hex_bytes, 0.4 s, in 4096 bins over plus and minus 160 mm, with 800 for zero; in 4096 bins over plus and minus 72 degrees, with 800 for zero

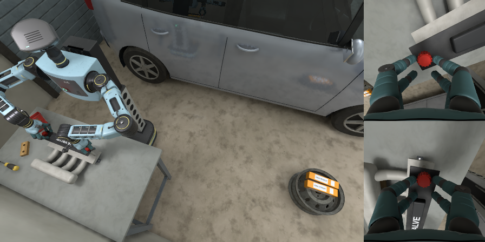R -922 978 461, 0 100 0, 17 0 98, 30, tips 19 -23 131, 19 23 131, -19 22 131, -19 -22 131. L -618 979 360, 0 100 0, -68 0 73, 29, tips 18 23 131, 19 -23 131, -19 -23 131, -19 23 131. Base. Camera 1950, -6 88 47, 100 6 0

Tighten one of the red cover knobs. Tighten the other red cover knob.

85D8B07F9800802261BAC8008008008008008008008008008008008008578BC7FB800809264BCB800800800800800800800800800800800800800800800
